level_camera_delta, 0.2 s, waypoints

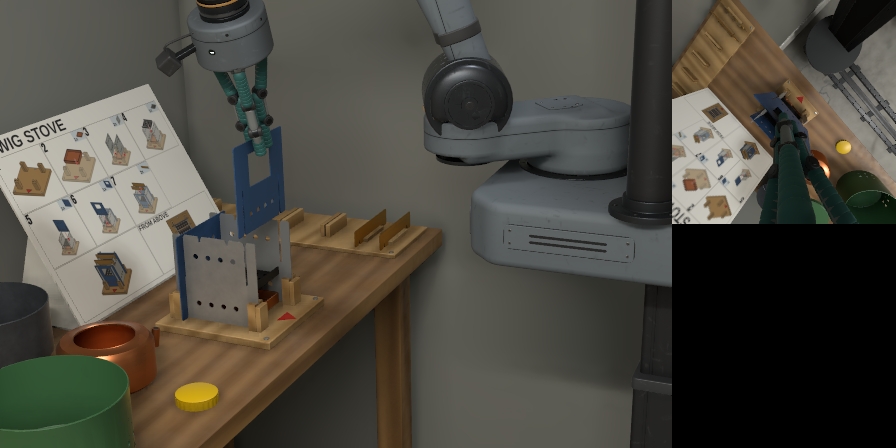R -117 381 1470, 14 94 31, 90 1 -43, 6. Base. Camera 638, -1 32 95, 100 3 0

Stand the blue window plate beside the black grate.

R500510500499500500494 B500501500
